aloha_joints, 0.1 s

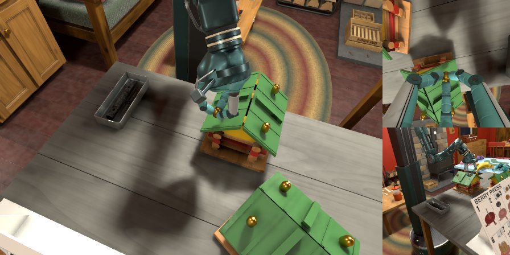R joints 12 11 109 20 -84 152, 490 -49 174, 3 -1 -100, -94 -35 -2, 10, tips 0 -14 151, 12 7 151, -11 6 151. Torso joints 790. Base. Camera 818 -150 590, -56 8 -82, 10 99 2
[0.211, 0.200, 1.904, 0.354, -1.469, 2.649, 0.07, 0.000, -0.014, 0.151, 0.012, 0.007, 0.151, -0.011, 0.006, 0.151, 0.790, 0.000, 0.000, 0.000]

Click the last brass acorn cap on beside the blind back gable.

[0.138, 0.179, 1.963, 0.230, -1.476, 2.836, 0.30, 0.000, 0.022, 0.123, -0.030, -0.018, 0.106, 0.030, -0.018, 0.107, 0.790, 0.000, 0.000, 0.000]
